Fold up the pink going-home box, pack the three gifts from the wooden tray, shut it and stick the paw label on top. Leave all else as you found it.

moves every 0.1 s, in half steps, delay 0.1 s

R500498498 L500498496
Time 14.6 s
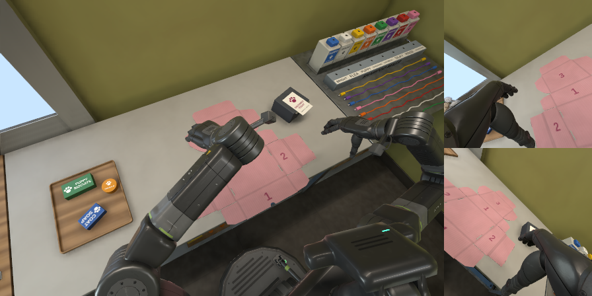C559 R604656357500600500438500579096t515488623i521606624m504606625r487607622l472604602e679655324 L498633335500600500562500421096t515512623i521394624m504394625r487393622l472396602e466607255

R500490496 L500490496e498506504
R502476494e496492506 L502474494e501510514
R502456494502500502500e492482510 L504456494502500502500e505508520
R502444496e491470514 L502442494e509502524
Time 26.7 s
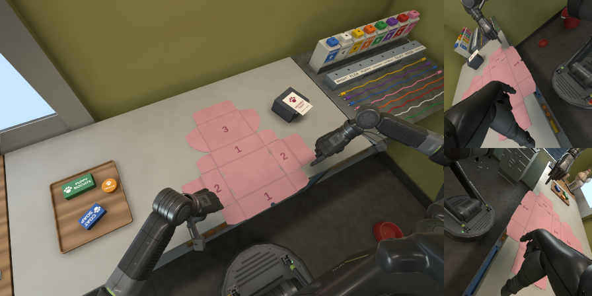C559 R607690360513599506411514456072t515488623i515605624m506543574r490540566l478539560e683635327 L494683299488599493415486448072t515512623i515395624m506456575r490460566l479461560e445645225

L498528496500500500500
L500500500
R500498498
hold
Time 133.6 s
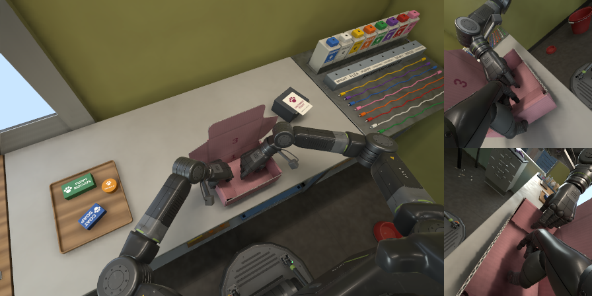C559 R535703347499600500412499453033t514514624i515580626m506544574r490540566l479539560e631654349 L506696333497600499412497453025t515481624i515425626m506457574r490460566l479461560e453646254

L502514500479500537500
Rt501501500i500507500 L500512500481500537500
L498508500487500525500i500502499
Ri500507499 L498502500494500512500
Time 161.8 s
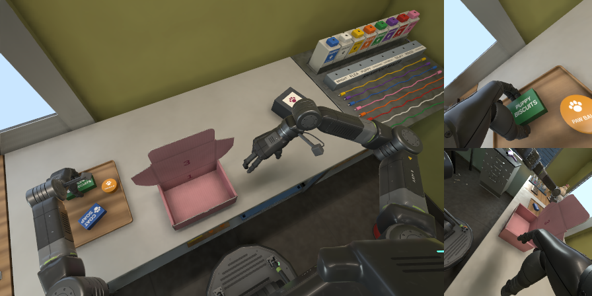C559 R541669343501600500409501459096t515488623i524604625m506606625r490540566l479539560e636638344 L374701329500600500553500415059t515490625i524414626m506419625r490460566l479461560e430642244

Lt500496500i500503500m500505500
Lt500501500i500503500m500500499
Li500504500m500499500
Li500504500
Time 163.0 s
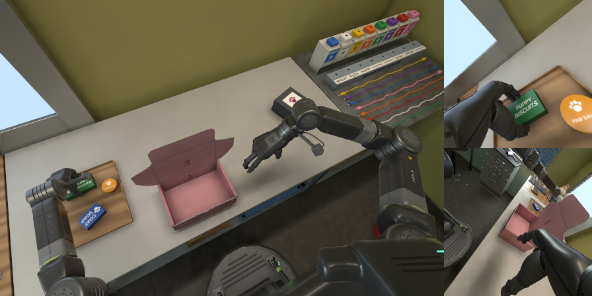C559 R541669343501600500409501459096t515488623i524604625m506606625r490540566l479539560e636638344 L374701329500600500553500415050t515487624i524422625m506422625r490460564l479461558e430642244

L504464498t501487499r500500497
L508434496500502500500r500500497l500500498
L524424489500510500500r500500497l500500498e483464467
L543434476500520500500
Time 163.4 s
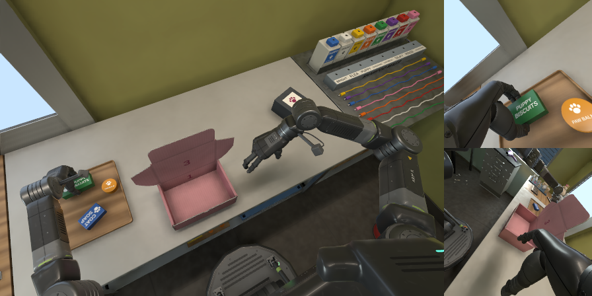C559 R541669343501600500409501459096t515488623i524604625m506606625r490540566l479539560e636638344 L375693329500600500553500415049t515488624i524424625m506423625r490460561l479460555e429640242

L567454465500530500500r500499497l500499498
L582468457500538500500
L590480455498542498500
L592480452500544498500i499507499r499499498l500499498
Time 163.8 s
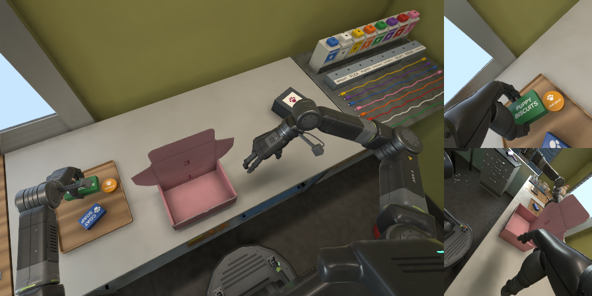C559 R541669343501600500409501459096t515488623i524604625m506606625r490540566l479539560e636638344 L388685322499600500534501406049t515488624i524424625m506423625r490459558l479459553e425635229

L592480454500542498500
L592478452500542498500
L592480454500542498500
L592480452500544500500e502488448
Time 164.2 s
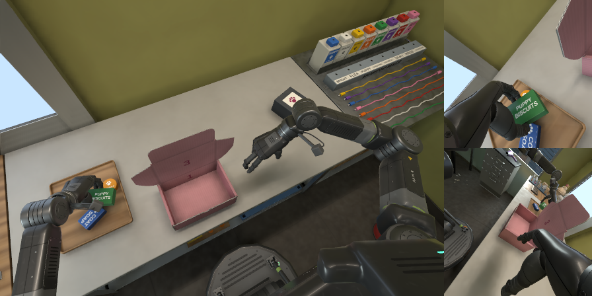C559 R541669343501600500409501459096t515488623i524604625m506606625r490540566l479539560e636638344 L405682313500600500507500400049t515488624i524424625m506423625r490458556l478458551e424634215

L594480454500544500500e502484454
L592480454498544498500
L591480461498542498500
L589482469500542498500
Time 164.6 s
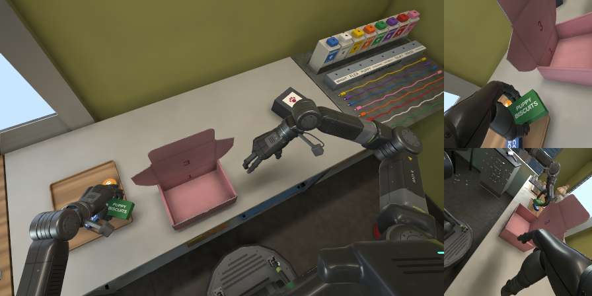C559 R541669343501600500409501459096t515488623i524604625m506606625r490540566l479539560e636638344 L423678304499600500477500403049t515488624i524424625m506423625r490458556l478458551e425632206

L591486483500542498500
L590488495500542498500
L588490511500542500500
L589494523500544500500
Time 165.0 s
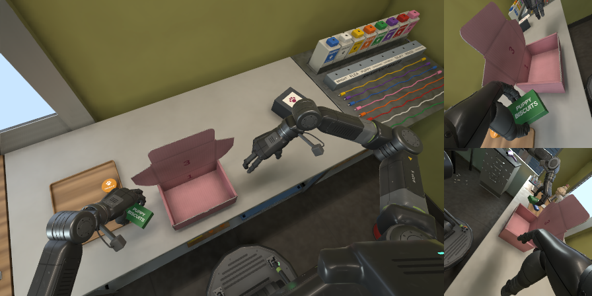C559 R541669343501600500409501459096t515488623i524604625m506606625r490540566l479539560e636638344 L440676302500600500451500413049t515488624i524424625m506423625r490458556l478458551e425632204

L587498537500542500500
L588500545500542498500e499512584
L588500553500542498500e504510594
L588500555500542500500
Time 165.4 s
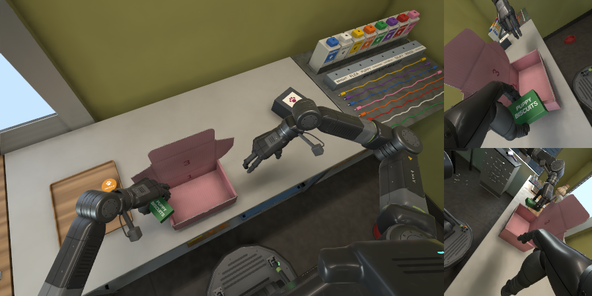C559 R541669343501600500409501459096t515488623i524604625m506606625r490540566l479539560e636638344 L457676309500600500428500430049t515488624i524424625m506423625r490458556l478458551e424634217

L588500553500542500500
L582500549500538500500
L555498532502526500500
hold
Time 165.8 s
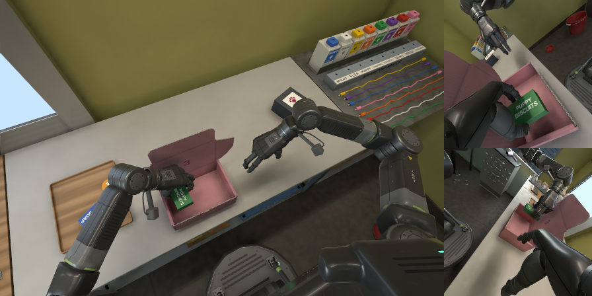C559 R541669343501600500409501459096t515488623i524604625m506606625r490540566l479539560e636637344 L473677320500600499412500452049t515488624i524424625m506423625r490458556l478458551e427637236

hold
hold
L500498498
hold
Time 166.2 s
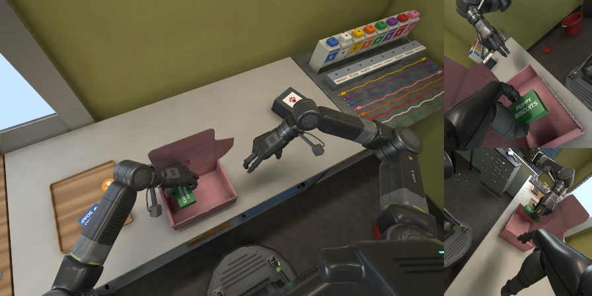C559 R541669343501600500409501459096t515488623i524604625m506606625r490540566l479539560e636637344 L475677320500600500411500454049t515488624i524424625m506423625r490458556l478458551e428637239

hold
L500500500
hold
hold
hold
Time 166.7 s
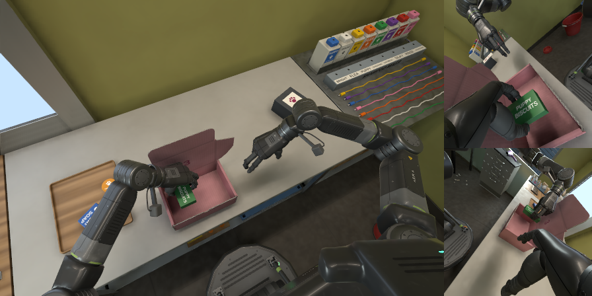C559 R541669343501600500409501459096t515488623i524604625m506606625r490540566l479539560e636637344 L474677321500600500411500454049t515488624i524424625m506423625r490458556l478458551e428638239

L502526498
L502556498500502500500
L504576496e504528500
L502574498500502500500e504524500
L502570498500502500500
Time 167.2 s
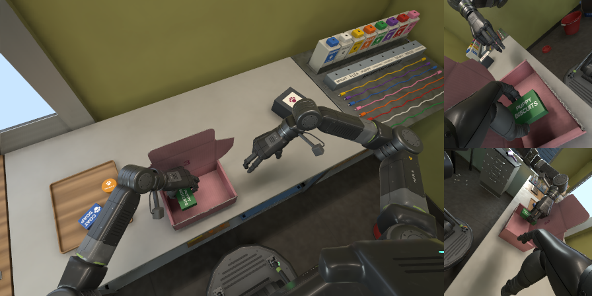C559 R541669343501600500409501459096t515488623i524604625m506606625r490540566l479539560e636638344 L475688320500600500411500455049t515488624i524424625m506423625r490458556l478458551e429642239

L502564498
L504550498500502500500
L502532498
L500514498
